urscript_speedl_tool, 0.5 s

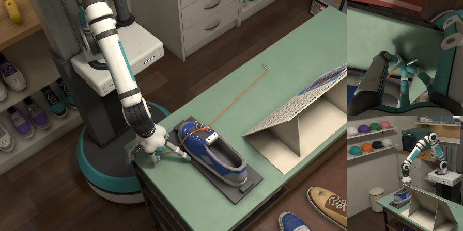R -144 1112 640, 14 99 3, 5 -4 100, 2, tips 0 -8 133, 104 -34 136, 6 8 134, -6 6 134, -104 -34 137. Base. Camera 1114, -7 81 58, 100 8 0

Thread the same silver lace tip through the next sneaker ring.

speedl(in_tool([-0.005, 0.001, -0.033, 0.00, 0.00, -0.02]), a=5)
rq_move(255)
set_thumb([0.000, 0.000, 0.000])
set_index([-0.009, 0.003, 0.006])
set_middle([0.000, 0.000, 0.000])
set_ring([-0.002, 0.002, 0.002])
set_little([0.005, 0.002, 0.003])
set_base([0.000, 0.000, 0.000])
